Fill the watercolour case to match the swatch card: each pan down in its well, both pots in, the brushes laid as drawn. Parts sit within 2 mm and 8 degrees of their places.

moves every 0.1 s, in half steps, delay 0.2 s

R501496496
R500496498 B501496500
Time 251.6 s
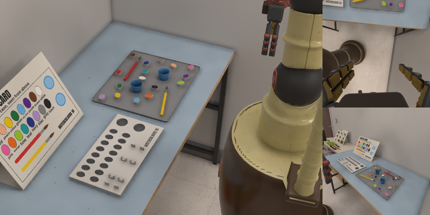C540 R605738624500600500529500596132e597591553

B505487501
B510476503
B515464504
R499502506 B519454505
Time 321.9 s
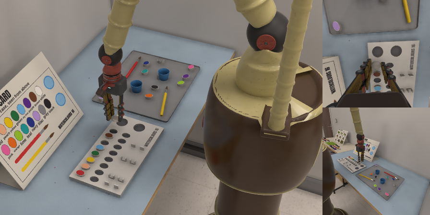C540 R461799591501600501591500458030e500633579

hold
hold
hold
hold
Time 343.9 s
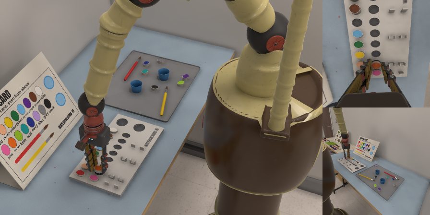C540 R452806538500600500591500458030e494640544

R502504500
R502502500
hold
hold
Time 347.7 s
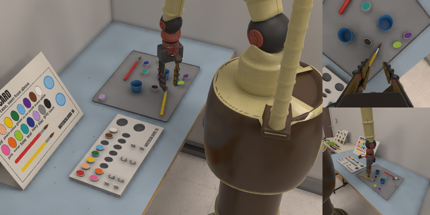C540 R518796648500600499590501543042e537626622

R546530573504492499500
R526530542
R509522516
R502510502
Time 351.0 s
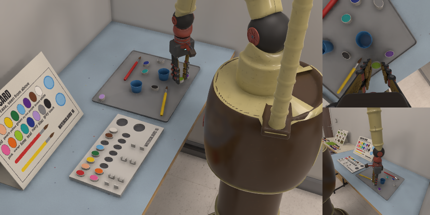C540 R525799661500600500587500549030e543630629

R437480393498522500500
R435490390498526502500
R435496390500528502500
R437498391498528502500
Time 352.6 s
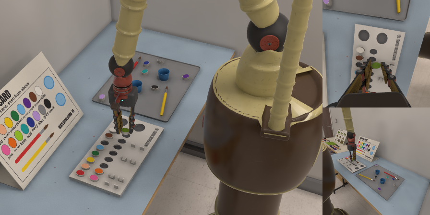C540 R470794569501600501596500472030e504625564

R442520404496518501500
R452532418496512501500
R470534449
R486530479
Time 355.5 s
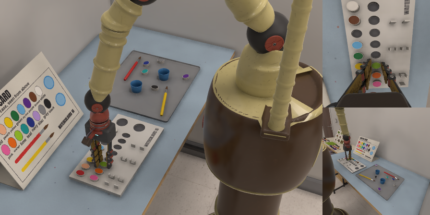C540 R455808546500600500591500458030e494640549

hold
hold
R502494500
R502482500
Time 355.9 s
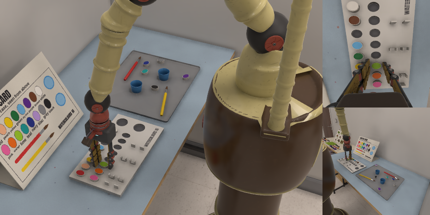C540 R455808546500600500591500458042e494640549

R504468503
R513452517
R527446538500498500500
R543454568500492500500
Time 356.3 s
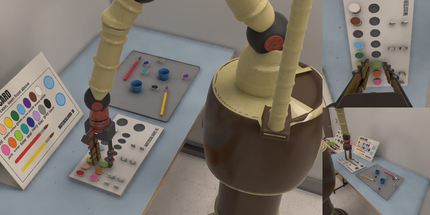C540 R455804546500600500591500458042e496635550

R558470594500486500500
R564484605500480500500
R565492608500474498500
R565498608502470498500
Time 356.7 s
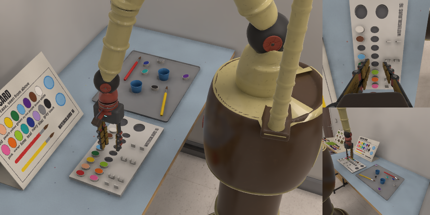C540 R465796562499600500594501465042e503627563

R568500606502470498500
R568498606502470498500
R567498608502468498500
R567498610502468498500
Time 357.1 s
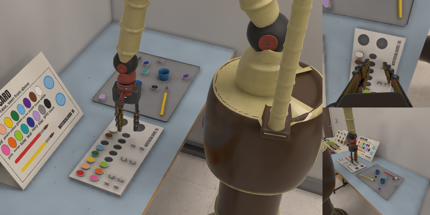C540 R479795585500600499599500485042e509624580

R567498608502470498500
R565498608502470500500
R567498608502468500500
R567498608502468498500
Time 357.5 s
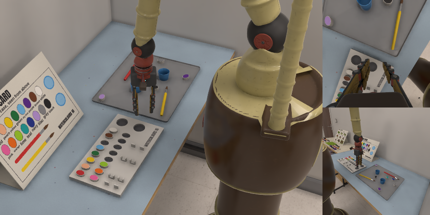C540 R493795609499600500600501509042e518624598

R565498608502470498500
R565498608502470498500
R565498608502470498500
R565498608502470498500
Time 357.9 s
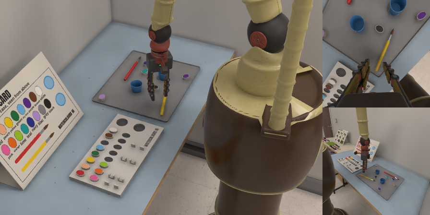C540 R507795632499600499595501531042e530625614

R565498608502470498500
R566502606502470498500
R564508603502474498500
R558518596502482498500
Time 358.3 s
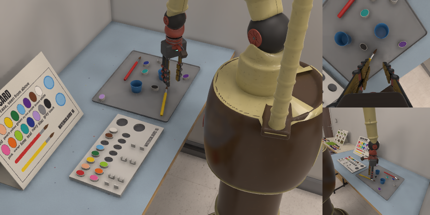C540 R521795655499600499586502552042e542627628

R551528580503490496500
R533530550
R514526523502498498500
R503514505
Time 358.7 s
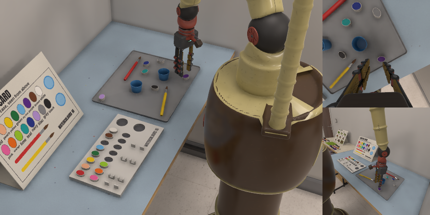C540 R533801674500600499579501561042e550635638

R502502500
hold
R502498498502500500500
hold
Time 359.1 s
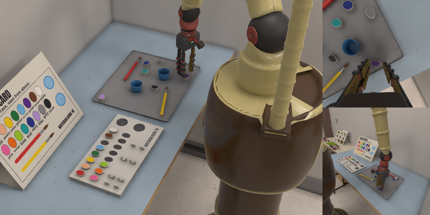C540 R534804676500600499579500562042e550637639

hold
hold
hold
R501496496
R501496494
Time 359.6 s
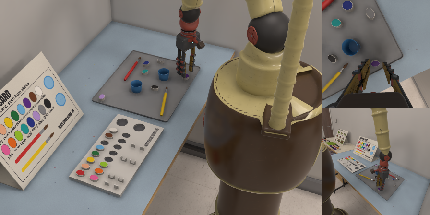C540 R534804676500600500579500562042e550637639

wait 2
R500496498
hold
R500502498
R501514496500498500500
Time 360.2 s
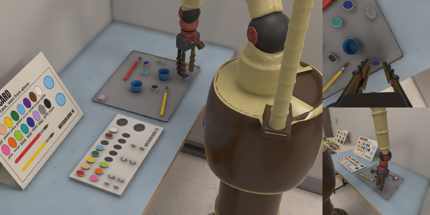C540 R534804676500600500579500562042e550637638

R501522496500498500484
R500520498500498500500
R500510498
R502500498
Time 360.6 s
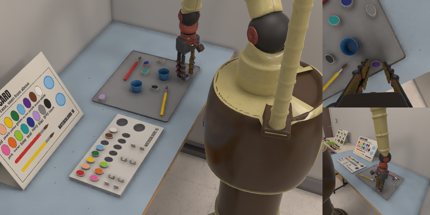C540 R533808676500600500578500563042e549641640

hold
hold
hold
hold
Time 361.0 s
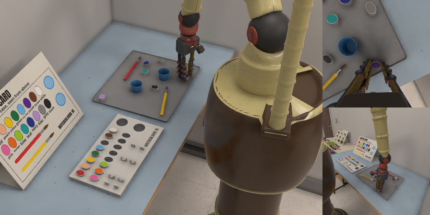C540 R534809675500600500578500563030e549641640

R500498498
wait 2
R500482498
R499464496
R488446481
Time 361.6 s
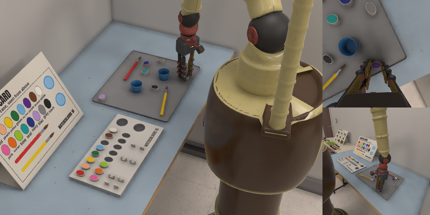C540 R534808675500600500578500563030e549640640

R476438460500504500500
R452446435500512500500
R433464410498520500500
R423482398498528500500
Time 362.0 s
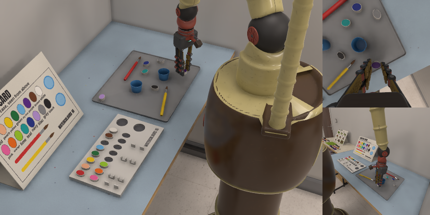C540 R528796668500600501580500560030e546629632

R419490397498534502500
R422496396498538502500
R424498396498538502500
R422498396500536502500
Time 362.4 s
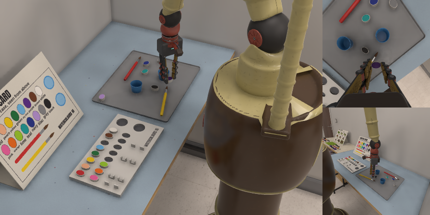C540 R510794646501600501592499539030e533625619

R422498394498536502500
R422498394498538502500
R422498396497538504500
R420498395497538504500
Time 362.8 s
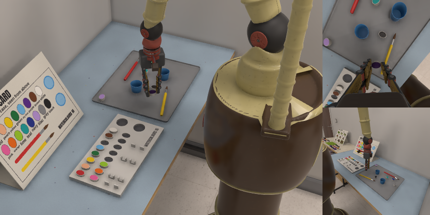C540 R493794624501600501599499512030e520625604

R420498395498538502500
R422498396498536502500
R422498396498536502500
R422502396498536502500
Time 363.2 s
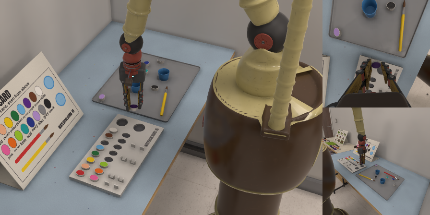C540 R476794602501600501599500485030e509625588

R421508398498534502500
R429520408498526502500
R441530422498516502500
R463536451
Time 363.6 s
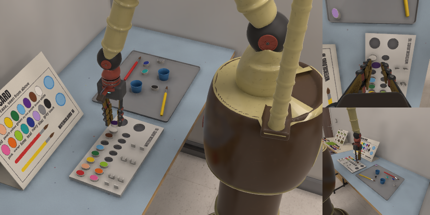C540 R459796581501600501592500462030e500630572

R482532480
R497518495
hold
hold
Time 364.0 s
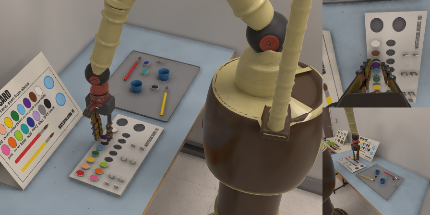C540 R453803574501600500591500459030e495637568

hold
hold
hold
R501498504
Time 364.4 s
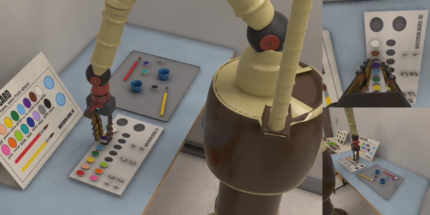C540 R454803574500600500591500459030e495637568

hold
hold
R502496502
hold
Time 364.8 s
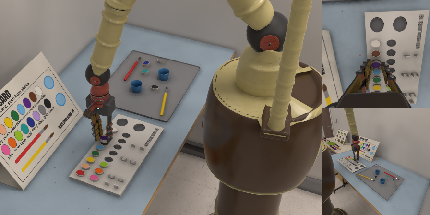C540 R453803574500600500591500459030e495637568

hold
R504506501
R504514501
R504516503
R502512502
R502508502
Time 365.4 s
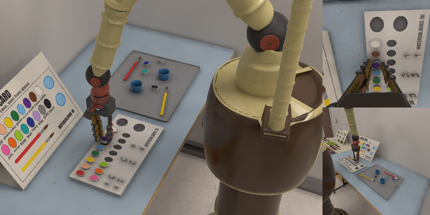C540 R454806574500600500591500459030e494639569

R502506500
hold
R502500502
hold
